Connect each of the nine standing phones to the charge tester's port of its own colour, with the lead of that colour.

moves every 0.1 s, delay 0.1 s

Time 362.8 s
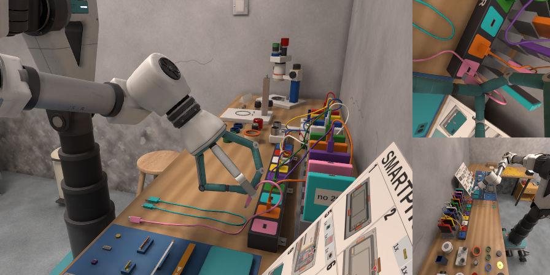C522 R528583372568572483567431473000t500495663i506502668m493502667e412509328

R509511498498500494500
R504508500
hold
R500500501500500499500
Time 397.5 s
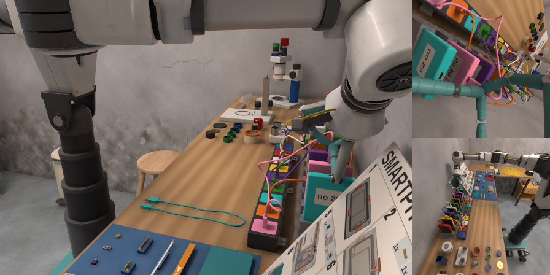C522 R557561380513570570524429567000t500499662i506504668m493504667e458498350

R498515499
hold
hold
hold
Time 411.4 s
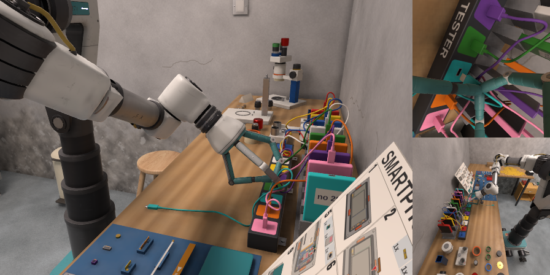C522 R542588395574564481560424476000t500494663i506501668m493501668e442508339

R502508502
R502506500
R502503500
R501501500
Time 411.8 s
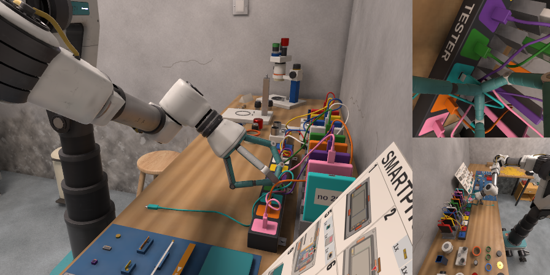C522 R543590395574564481560423479000t500495663i506501668m493501668e443509340

R501501500
R499501501
R497501502
R495500503
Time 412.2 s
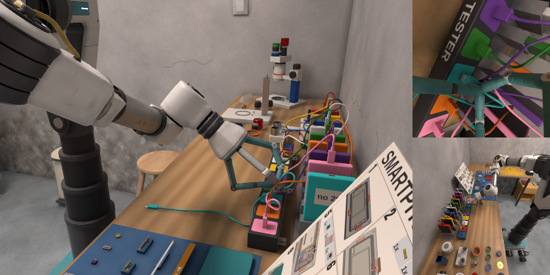C522 R543591395574564481560423479000t500495663i506501668m493501668e443510340

R494500503
R494500503m514495492
R493501503
R493501503e498500499
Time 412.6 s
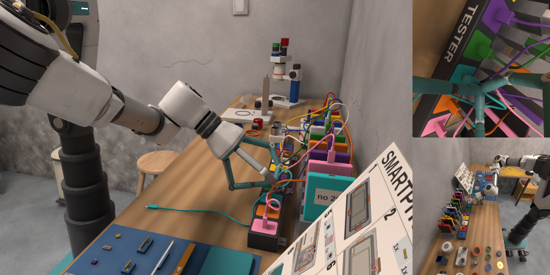C522 R541591396574564481560423479000t500495663i506501668m493502668e442510340

Ri486494492e499498499
hold
hold
hold
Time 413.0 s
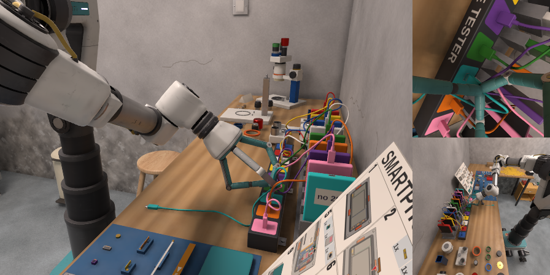C522 R540591396575564481560423479000t500495663i506501668m493502668e442509340

hold
hold
R498503501
R498506501t500508496i481491487m519492488
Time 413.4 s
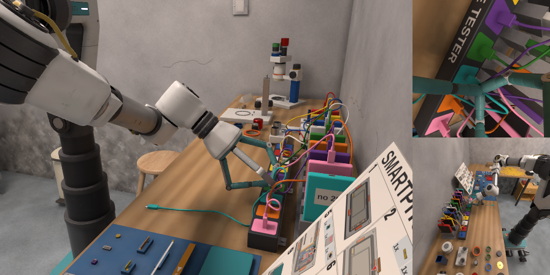C522 R540591396575564481560423479000t500495663i506501668m493502667e442509340

R498508501t500511493i477489483m522490484
R499510501t500511493m523489484
R499512501i476488483
R499512501
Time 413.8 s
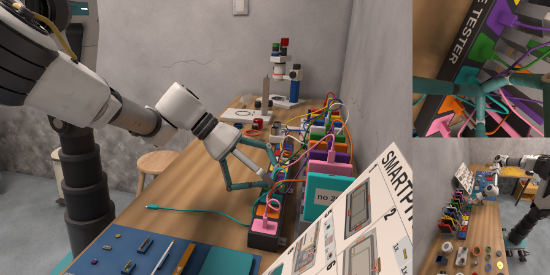C522 R540592396575563481560423479000t500497662i506502667m493503667e442510340

R498514501
R498515501
R499513501
hold
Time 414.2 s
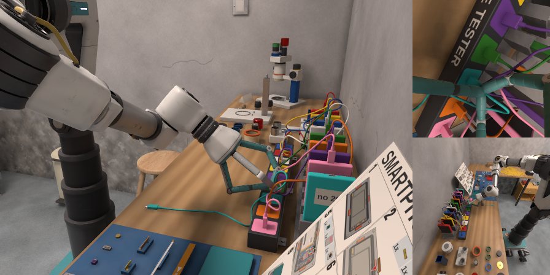C522 R540593396575563481560423479000t500498661i506503667m493504667e442511340

hold
Ri476486484
R498511501
hold
R499508501t500506497i479487487m521488487
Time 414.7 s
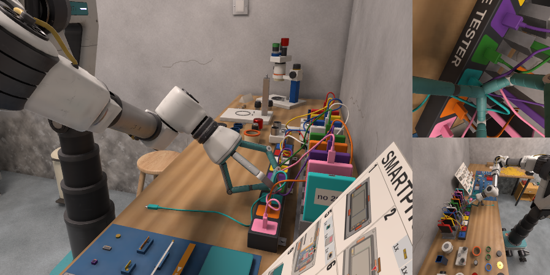C522 R540593396575563481560423479000t500499661i506504667m493504667e442512340

R499502502t500499501i489493493m511493493
R500499502t500491505i501500499m500500499
R500499502t500489506i506503501m495503501
Ri507505501m495504501
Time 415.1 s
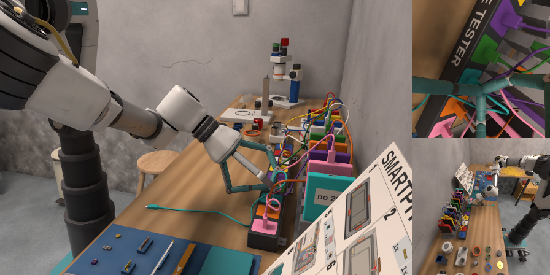C522 R540593396574564481561424479004t500492664i507503666m492504666e442511340

Rt500494503m495504501
Ri502502500
Rm499500500
Ri499499500
hold
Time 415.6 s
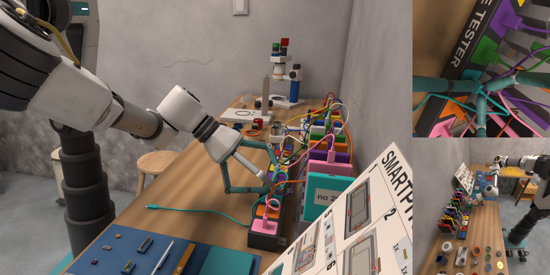C522 R540593396574564481561423479015t500486668i512507667m488507667e442511340

R494494502500500501500t500498500i501500500m499501500
R486485504500500502500i502501500e494489495
R479476506501500506500e491482492
R475472507503500512500e491472491
R473474506505499518500e490466491
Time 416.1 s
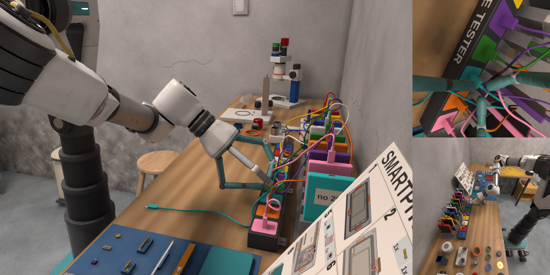C522 R536589397572567481564426478018t500485668i513508668m487508667e440506338

R472479506505499521500e491466492
R471486505505498522500t500501500i499500500m500499500e492468494
R470491504505498522500t500506496i493496496m506496496e493471496
R470494503505498523500t500502500i498499500m502499500
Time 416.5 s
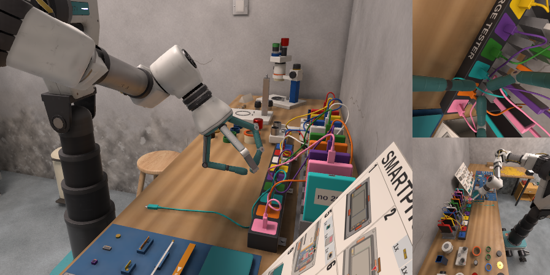C522 R525583399554583487579444475017t500485668i513508668m487508667e438495336

R469496503505498523500t500505498i495497498m505497498
R468497503505497523500t500510495i489494494m511494494
R466499503505497523500t500499501i501500501m499500501
R465501503504498523500t500496503i504502503
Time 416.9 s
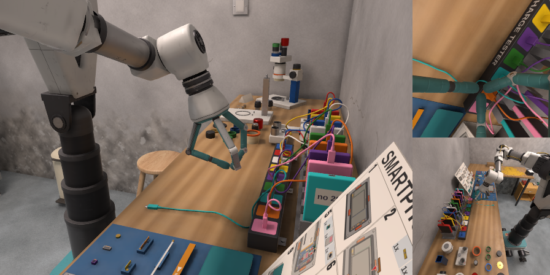C522 R513583400531595494592468476000t500494663i505503663m495503663e437488336

R463503503504498522500
R461507503504498522500m498502502
R458510502505497523500
R455514502505497523500
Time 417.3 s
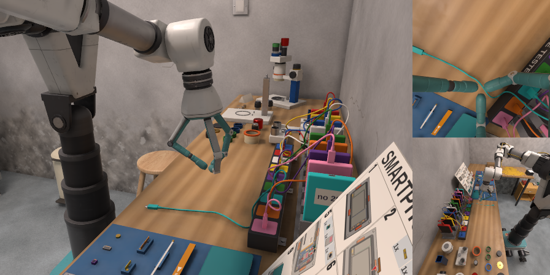C522 R499585401506600499597494477011t500488667i510506667m489506667e437486336

R453517503505497523500e503501501
R454519502504498521500e503502501
R457520502503498519500
R464520502503499515500
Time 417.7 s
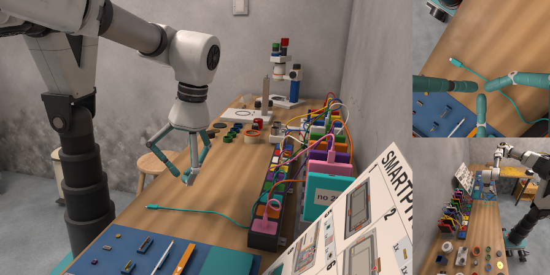C522 R482591401480598505596521481011t500488667i510506667m489507668e438487336

R474518502502499511500
R483515501501499507500
R490511502
R495506502
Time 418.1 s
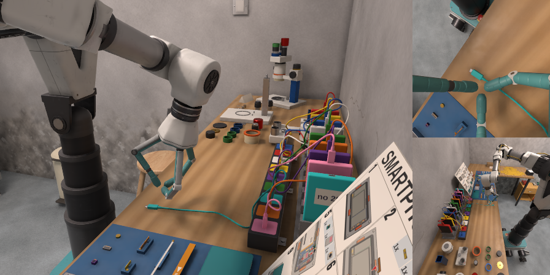C522 R472597402468594507593533483011t500488667i510506667m489507668e439490337

R498502501
hold
R499500501
hold
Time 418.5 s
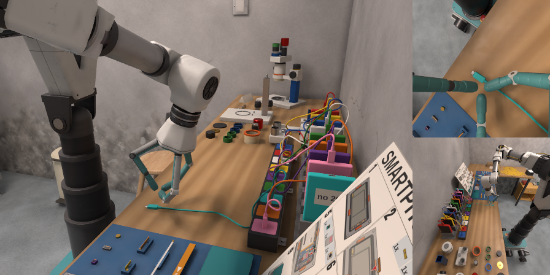C522 R471599402467594506593534483011t500488667i510506667m489507668e439490337

hold
R498509502500499501500
R497518502500497501500
R498523502
R499520502
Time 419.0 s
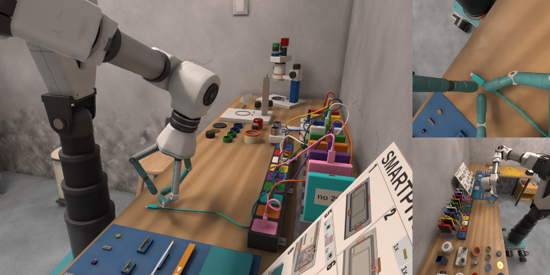C522 R471605402466594506593535485011t500488667i510506667m489507668e441493338

R498514502
R497508502
R496504501
R496503502
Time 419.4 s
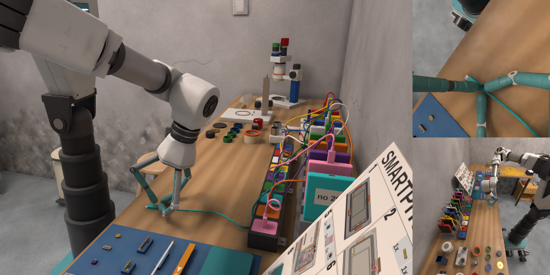C522 R470608402466594506593535485011t500488667i510506667m489507668e442495338

R497504501
R498506501e501501501
R499507501
R499508501
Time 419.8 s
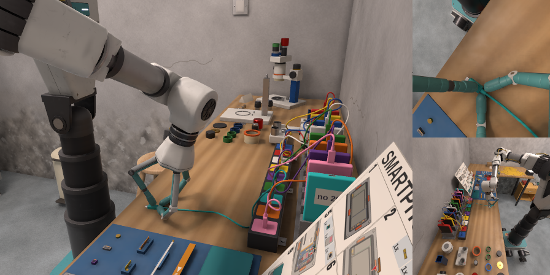C522 R470609402466594506593534485011t500488667i510505667m489506667e442495338

R499508501i501501501
Ri501502501
Rt500501502
Ri501503502m500502502
Rm500502503
Rt500501503
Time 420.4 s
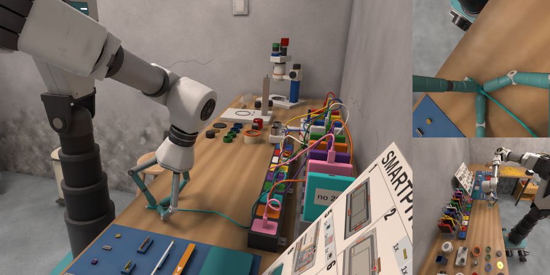C522 R470609402467594505593534485011t500487666i510505666m489505666e442495338

Rt500503502i497500502m504499502
Ri496499501
R498508501t500504501m504499501
Ri496498501m500501501
Ri500500501
Rt500501501
Rt500501500i498499499m504500499
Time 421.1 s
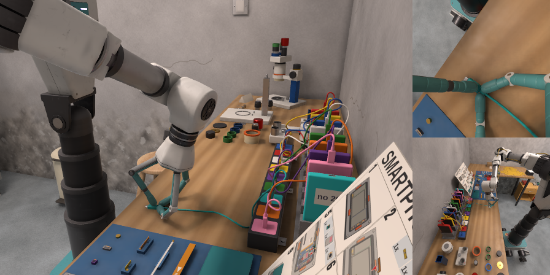C522 R470609402467594506593534485007t500488666i506503667m490504667e442495338

Rt500503498i495497497m506498497
R497505501m507498498
R497500501
R497497501t500503500
R497497501
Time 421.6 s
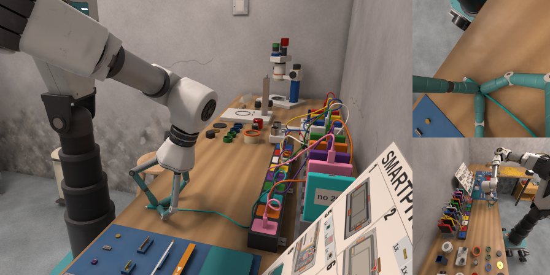C522 R470609402466594506593534485004t500490664i507502666m491503666e442496338

R498495501
R499492501t500501500i494498497
R499489501m506499497
R499485502t500501500
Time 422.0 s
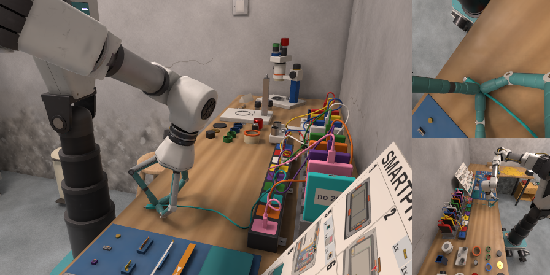C522 R470608402466594506593534485003t500491664i506502667m492503667e441495338

R499482502i493498497
R499479501
R500477501t500501501
R500476501
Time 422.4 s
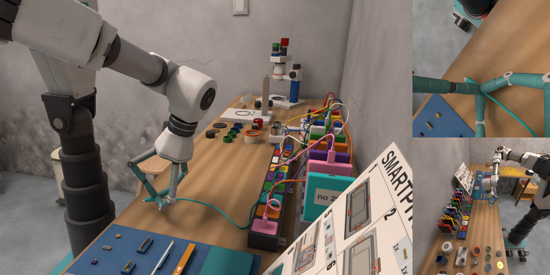C522 R470602402466594506593534485002t500492664i506501667m492503667e440492337

R499480501m506498497
R499487501t500501500
Rm507498497
hold
